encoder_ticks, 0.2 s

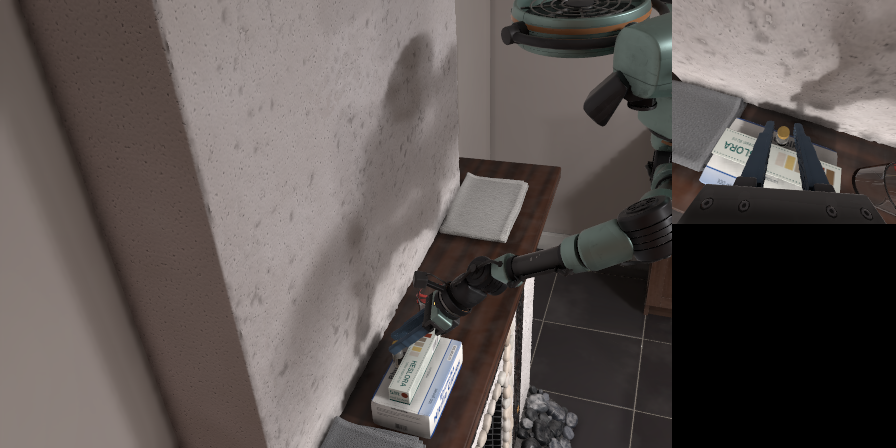R joints -43 104 121 106 138 23 -71, 608 -106 131, 62 -38 -69, -52 -85 0, 28. Torso joints 823. Camera 990 859 1096, -24 -80 -54, -93 36 -12
1558,3227,3421,3251,3621,2307,1245,28,823

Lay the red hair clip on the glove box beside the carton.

1533,3241,3361,3335,3606,2387,1237,28,823
